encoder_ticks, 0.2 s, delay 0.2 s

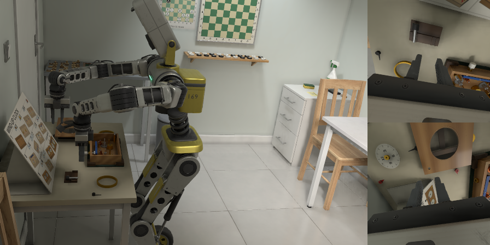R joints 75 25 -77 77 -104 92 -40, 521 -124 112, 0 0 -100, -100 0 0, 28. L joints 103 45 -123 111 -89 65 -118, 404 197 89, 0 -1 -100, -1 -100 1, 32. Torso joints 405. Base. Camera 385 1680 854, -24 -90 -37, -97 21 11
2903,2335,1166,2923,859,3100,1592,28,3224,2563,650,3312,1037,2784,707,32,405,0,0,2048

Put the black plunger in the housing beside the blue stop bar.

2904,2335,1167,2923,860,3102,1593,28,3204,2621,616,3285,1007,2756,634,32,404,0,0,2048
